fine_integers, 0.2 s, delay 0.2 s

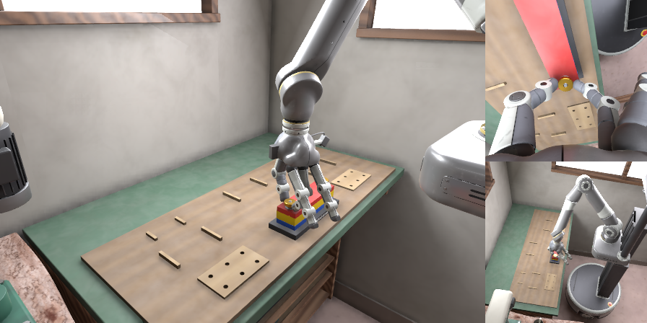R 438 136 103, 0 0 -100, -96 28 0, 26, tips 0 -27 177, 30 125 157, 0 23 179, -30 125 156. Base. Camera -1 708 516, 67 -62 -40, -68 -73 0
43798,13573,10311,-18877,25076,-20,2645,0,-2677,17673,3034,12478,15680,0,2298,17857,-3034,12520,15633,0,0,0

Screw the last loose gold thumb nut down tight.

43757,13601,10299,-18386,25457,-36,867,0,-1796,17397,3034,11764,16296,0,1276,17541,-3034,11808,16245,1,0,-1
